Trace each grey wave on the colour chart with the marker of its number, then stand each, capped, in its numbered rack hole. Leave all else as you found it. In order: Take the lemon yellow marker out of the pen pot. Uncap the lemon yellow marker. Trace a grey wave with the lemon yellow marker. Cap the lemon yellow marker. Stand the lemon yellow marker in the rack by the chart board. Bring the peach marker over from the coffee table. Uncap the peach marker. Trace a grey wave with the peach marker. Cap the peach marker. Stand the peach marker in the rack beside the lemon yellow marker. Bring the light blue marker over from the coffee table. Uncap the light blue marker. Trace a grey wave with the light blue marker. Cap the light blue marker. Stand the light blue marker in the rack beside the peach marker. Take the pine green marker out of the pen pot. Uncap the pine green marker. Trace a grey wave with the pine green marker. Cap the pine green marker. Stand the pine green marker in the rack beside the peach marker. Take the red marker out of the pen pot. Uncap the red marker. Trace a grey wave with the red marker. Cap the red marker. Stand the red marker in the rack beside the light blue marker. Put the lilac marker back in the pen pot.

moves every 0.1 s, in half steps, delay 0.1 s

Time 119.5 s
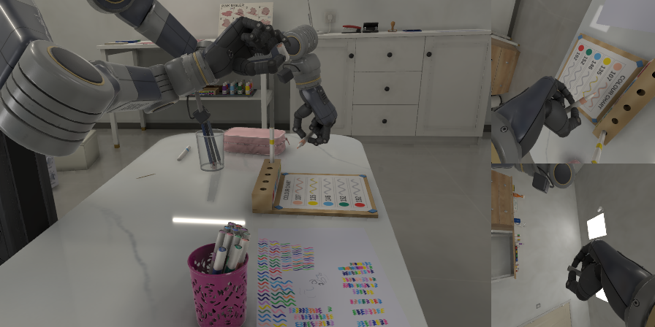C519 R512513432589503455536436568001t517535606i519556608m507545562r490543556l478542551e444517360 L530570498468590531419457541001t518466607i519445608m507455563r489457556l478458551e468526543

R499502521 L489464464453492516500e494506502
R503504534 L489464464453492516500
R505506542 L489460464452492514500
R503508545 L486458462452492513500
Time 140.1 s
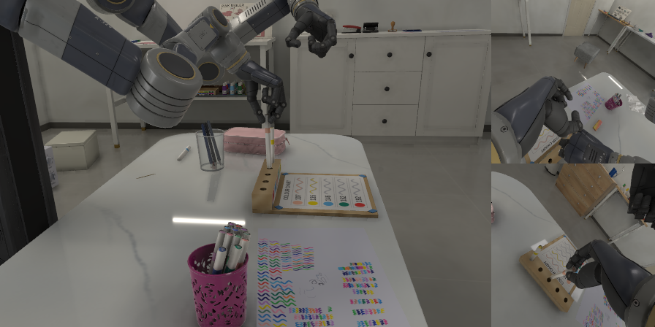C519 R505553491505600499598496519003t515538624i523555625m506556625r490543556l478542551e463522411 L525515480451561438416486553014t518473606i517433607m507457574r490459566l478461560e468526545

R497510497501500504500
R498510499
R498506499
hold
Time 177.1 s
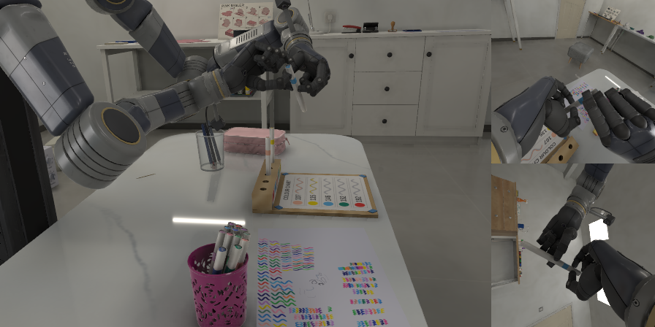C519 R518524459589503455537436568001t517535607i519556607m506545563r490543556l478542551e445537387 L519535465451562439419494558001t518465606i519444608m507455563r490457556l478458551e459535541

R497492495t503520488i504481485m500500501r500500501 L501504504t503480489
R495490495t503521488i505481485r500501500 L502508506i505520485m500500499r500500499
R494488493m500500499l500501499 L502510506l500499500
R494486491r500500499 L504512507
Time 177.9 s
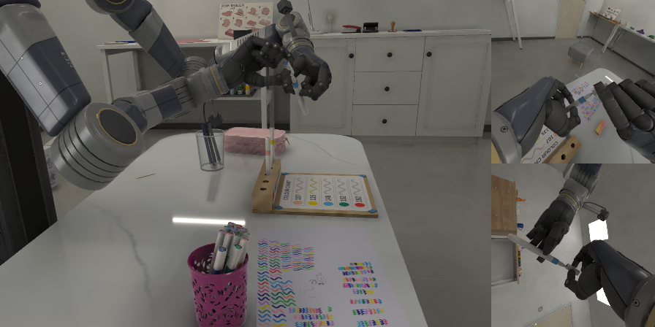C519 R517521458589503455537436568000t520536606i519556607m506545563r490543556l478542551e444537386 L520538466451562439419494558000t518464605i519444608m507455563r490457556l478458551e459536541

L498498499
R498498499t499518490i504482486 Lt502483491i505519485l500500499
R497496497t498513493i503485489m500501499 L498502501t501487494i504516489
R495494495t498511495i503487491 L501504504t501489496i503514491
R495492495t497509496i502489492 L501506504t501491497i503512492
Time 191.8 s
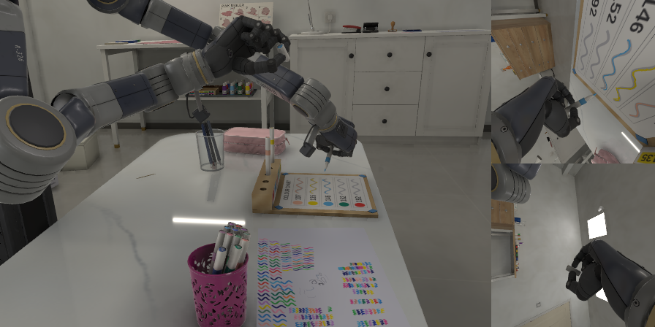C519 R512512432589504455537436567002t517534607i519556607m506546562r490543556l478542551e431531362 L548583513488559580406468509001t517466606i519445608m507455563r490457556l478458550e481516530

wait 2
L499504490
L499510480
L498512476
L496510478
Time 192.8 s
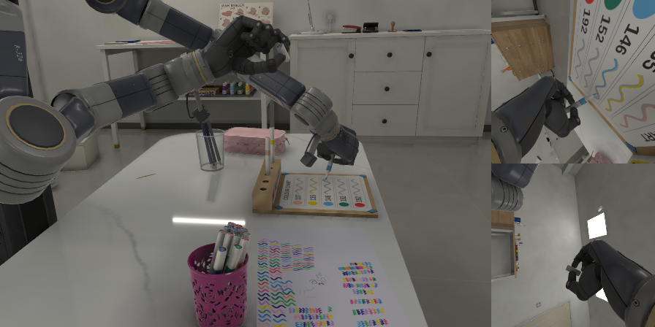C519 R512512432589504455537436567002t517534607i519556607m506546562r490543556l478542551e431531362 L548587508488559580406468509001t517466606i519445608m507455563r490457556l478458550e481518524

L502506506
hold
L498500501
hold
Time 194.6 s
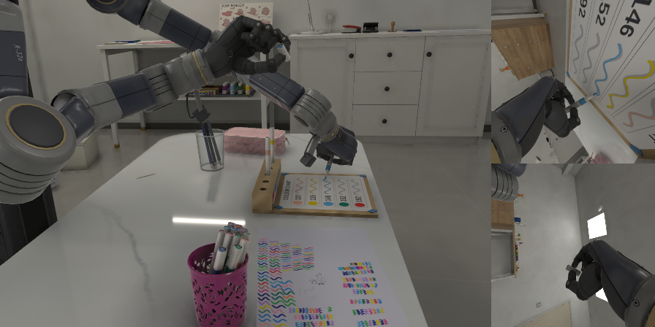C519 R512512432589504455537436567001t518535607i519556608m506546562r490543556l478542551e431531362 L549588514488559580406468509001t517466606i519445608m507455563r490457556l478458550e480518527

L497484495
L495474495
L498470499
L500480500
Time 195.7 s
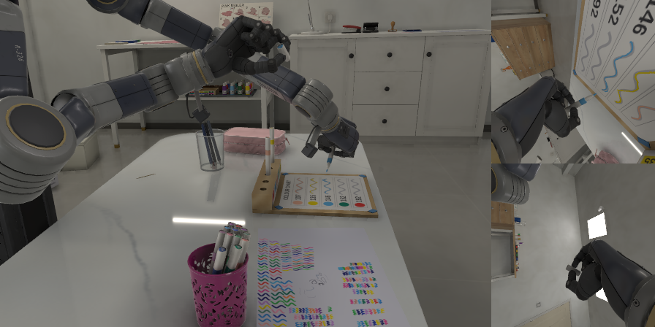C519 R512512432589504455537436567001t518535607i519556608m506546562r490543556l478542551e431531362 L549583513488559580406468509001t517466606i519445608m507455563r490457556l478458550e481517529

L495466497496500501500e506482515
L491452490485502504500
L487446481475500507500
L480450472463500510500
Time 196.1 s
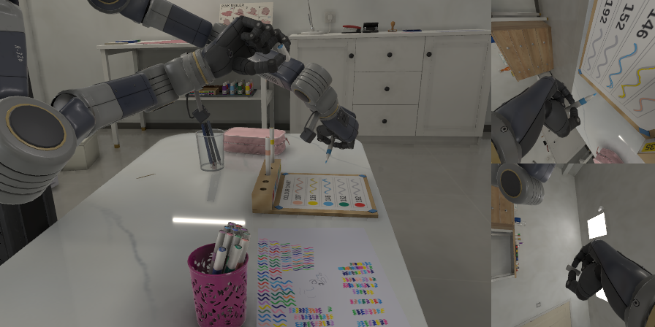C519 R512512432589504455537436567001t518535607i519556608m506546562r490543556l478542551e431531362 L548576511487565575406467512001t517466606i519445608m507455563r490457556l478458550e481514533

L474456465454500514500
L474460463450500515500
L474462463450500515500e482504534
L474462463450500513500e481506530
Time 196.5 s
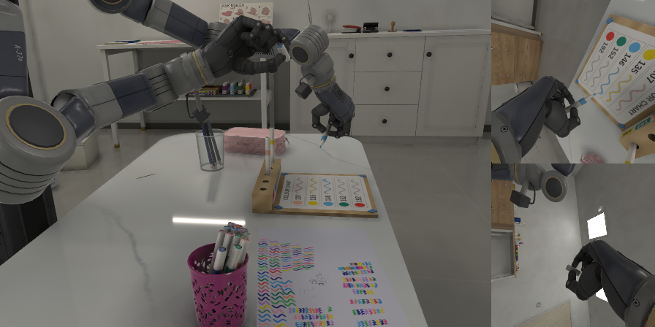C519 R512512432589503455537436567001t518535607i519556608m506546562r490543556l478542551e431531362 L543567502480585549410465524001t517466606i519445608m507455563r490457556l478458550e478513542

L474462463450500513500e479512524
R499500502 L474464463450500515500
R500500508 L476464465450500515500
R502502522 L474466465450500515500
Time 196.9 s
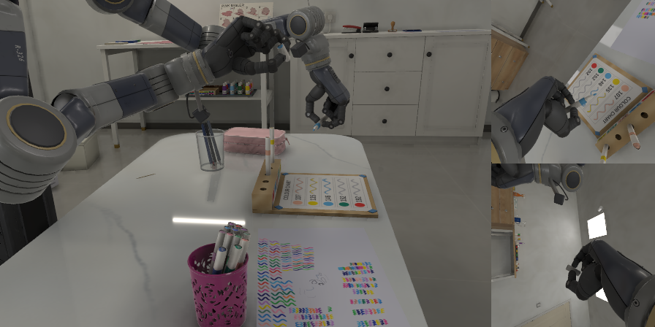C519 R512512432589503455537436567001t518535607i519556608m506546562r490543556l478542551e431531363 L537559493471595514413468538001t517466606i519445608m507455563r490457556l478458550e473516547

R503504534 L474468465450500513500t502495498
R502506541t500505498i502493495 L474468463450502513500
R501508545 L474468463450502515500
R501506545 L474468463450500515500e478530495
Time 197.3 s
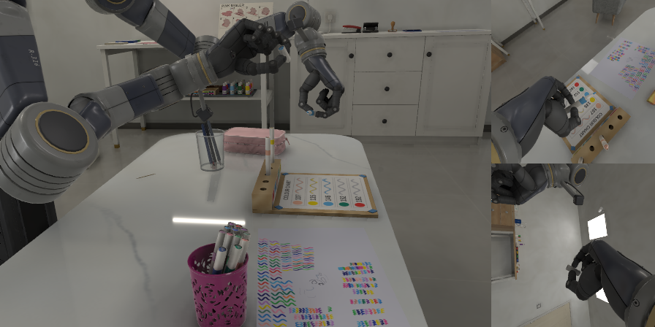C519 R513514440589504455537436567001t518535607i519556608m506546562r490543556l478542551e435534369 L531552483461590478417476550001t518466606i519445608m507455563r490457556l478458550e468523548

R504506547 L474470463450500515500e476532494
R504508547 L474470463450500513500e474536486
R505510542 L474470463450500513500
R505512536 L476470465458500513500
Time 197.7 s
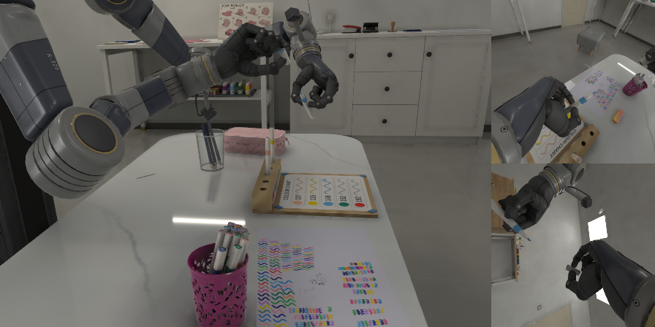C519 R514516450589504455537436567001t518535607i520556608m506546562r490543556l478542551e440537378 L525544474453570447419488557001t519466606i519445608m507455563r490457556l478458550e462530546

R506516530 L479474468470500510500
R507516519 L483478475481500505500
R505512511 L488486485
R501506504 L494492493498500501500
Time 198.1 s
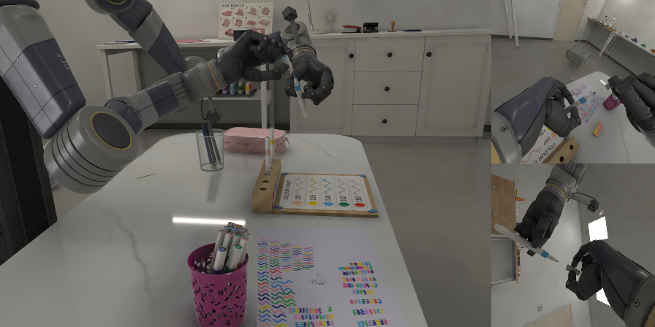C519 R516519456589503455537436567001t518535607i520556608m506546562r490543556l478542551e442538385 L522539467449555434419495559001t519466606i519445608m507455563r490457556l478458550e458536542

hold
R498500499
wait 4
L498496499
L495494497501500498500
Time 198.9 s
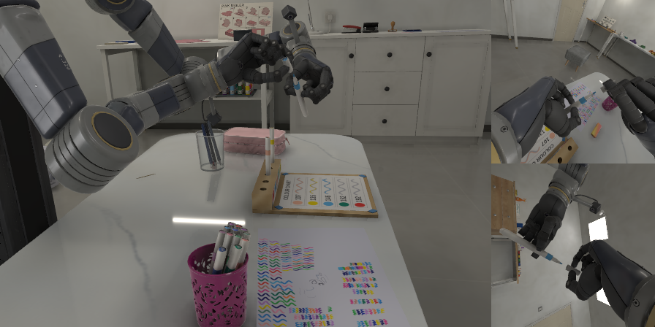C519 R516520456589503455537436568001t518535607i520556608m506546562r490543556l478542551e442538385 L521538467449555434419495559001t519466606i519445608m507455563r490457556l478458550e458536542

L493494498503502497500
L493494498
L493492498503500497500t499495498
L495494497
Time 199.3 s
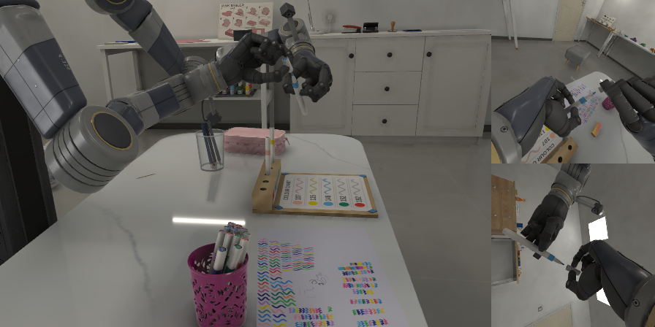C519 R516520456589503455537436568001t518535607i520556608m506546562r490543556l478542551e442538385 L521537467449556435420495559001t519466606i519445608m507455563r490457556l478458550e458536542

R498500501 L495494497502500499500
R501504502 L495494495
R501504504 L497494495
R501504504 L497492495
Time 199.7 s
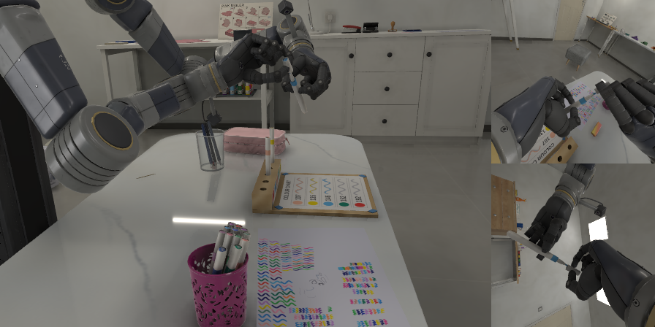C519 R517520457589503455537436568001t518535607i520556608m506546562r490543556l478542551e443538385 L520536466449558436419495559001t518466606i519445608m507455563r490457556l478458550e458535543

R499504502 L497492495
R499504502 L497494495
L497494497
hold
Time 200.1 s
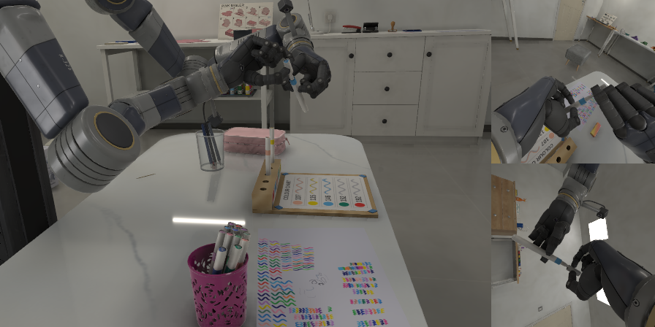C519 R517521457589503455537436567001t517535607i520556608m506546562r490543556l478542551e443538386 L520535465449558436419495559001t517466606i519445608m507455563r490457556l478458550e459535543

hold
hold
R501504504t503505498i500494496 L495494495
R501504504 L495494495
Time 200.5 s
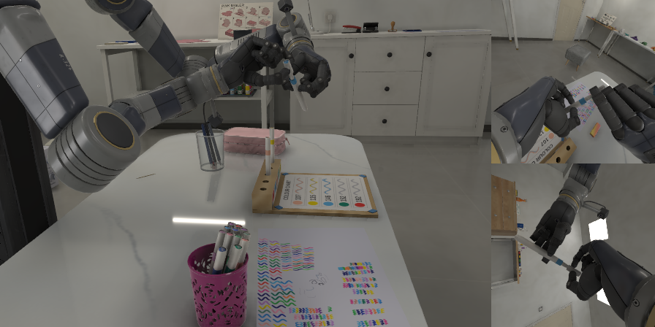C519 R517521458589504455537436567001t517535607i520556608m506546562r490543556l478542551e443538386 L519535465449557436420495559001t517466606i519445608m507455563r490457556l478458550e459535543

R501504504e509494502 L495494495
R501504502 L495492495
R501502502
hold
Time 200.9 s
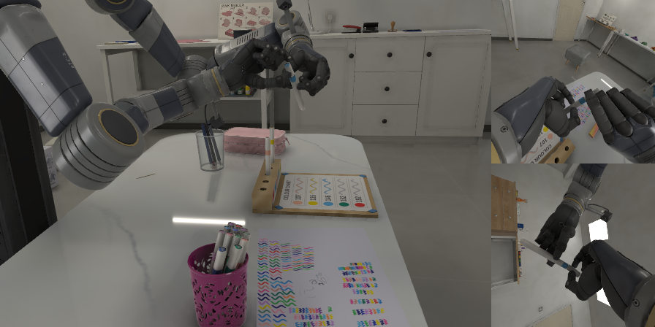C519 R518523459589503455537436568002t518534607i519556607m506546562r490543556l478542551e444538387 L519534464449558436419495559001t517466606i519445608m507455563r490457556l478458550e459535542

hold
Rt501508497i502492495m500499501 Lt502492497i502509494m500500501r500500501l501500501
R500502500t502516492i503485490m500499502r500500501l500499501 L497496497t503484492i504516489m500501502r500500502l501501502
Rt504525485i505479483 Lt504476485i506522482
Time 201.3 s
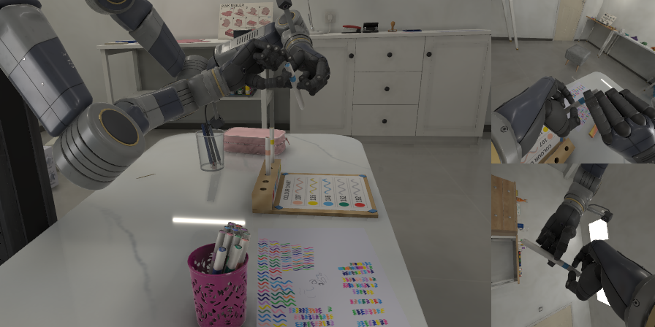C519 R518523459589503455537436567001t518534607i519556607m506545562r490543556l478542551e444538387 L519534464449558436419495559001t517466606i519445608m507455563r490457556l478458551e459535542

R499502502t505526483i505477481 Lt504475484i506524480m499500500r499500500
R499504504i505477480m500500499r499500499 L495494495m500499499l500500499
R499506504l500501499 L494492493r500499498
R501508504504500499500 L494490493497502497500l500499499
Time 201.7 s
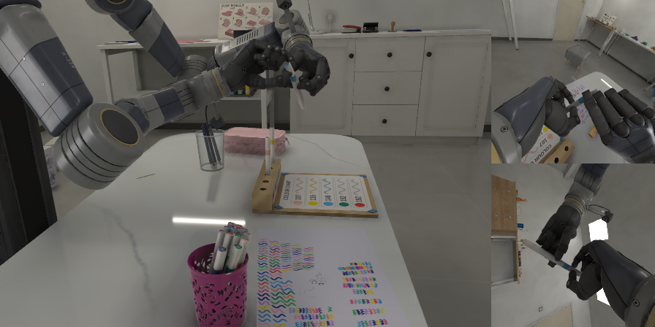C519 R518523459589503455537436567000t517536607i519556608m506545564r490543557l478541552e444538387 L519534464449558436419495559000t517464606i519444608m506455564r490458557l478459552e459535542

R502508506509500496500 L494488491497504495500i506525479m500500499
R502510506509500496500 L491488490497506495500
R502512508509500496500 L491488490497506495500
R502514508509500496500 L491486488495506495500
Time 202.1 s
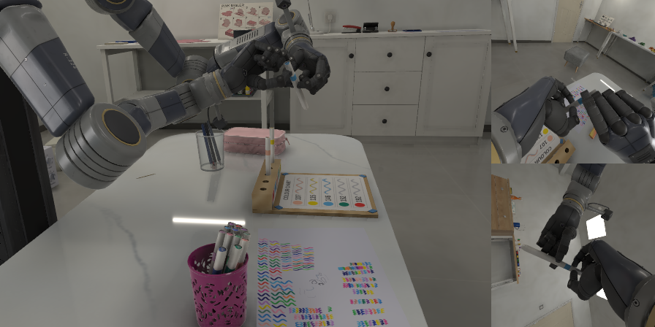C519 R518523459589503454535431564000t514537606i519556608m506545563r489543556l478542551e444538389 L519533464450558436420498560000t516463606i519444609m507455563r490457556l478458551e459535542

R502514508509498496500 L489486488495506495500
R502514508506498498500t508524483i506477482r500501500 L489486488t506476483i506525479
hold
R503512503
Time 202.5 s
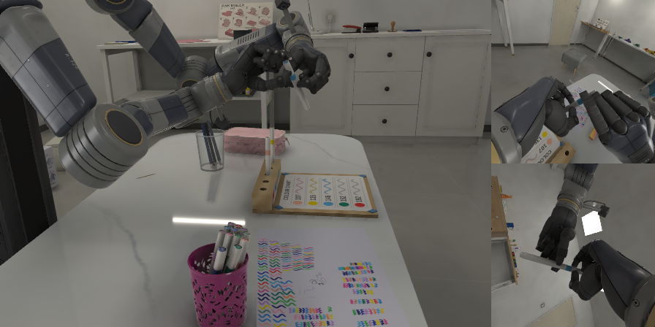C519 R518524460589503455532426559000t512537605i519556608m506545563r490543556l478542551e444538391 L519533464449557436422501562000t515463605i518444609m507455563r490457556l478458551e459535542

hold
R502510501497500503500
R502506499486500508500 L493492496505496503500
R499502498476500512500 L493498498508492506500
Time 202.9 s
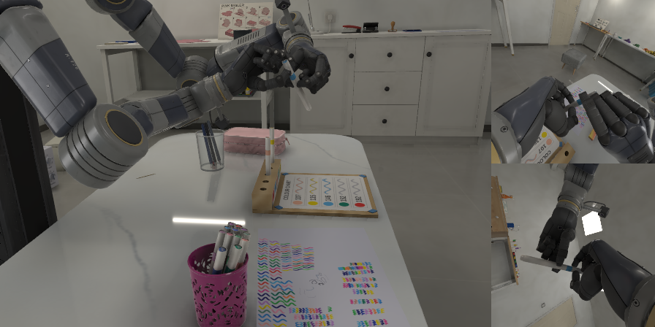C519 R518524460589503455532426559000t511538605i519556608m506545563r490543556l478542551e444538391 L519532463449557435422501562000t514463605i518444609m507455563r490457556l478458551e459535542

R499500496482500509500 L496498499505496505500
R499500496493500504500 L496498501
R499500496 L498500501502500499500
R499498496 L498502501
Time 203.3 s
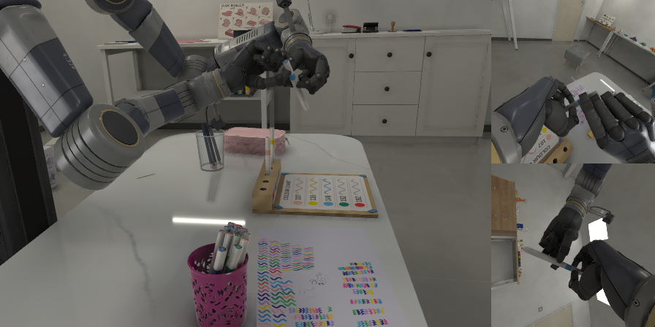C519 R518523459589503455536436567000t514537606i518556608m506545563r490543556l478542551e444538388 L518533464449557436420495559000t516463605i519444609m507455563r490457556l478458551e459535542

hold
hold
hold
hold
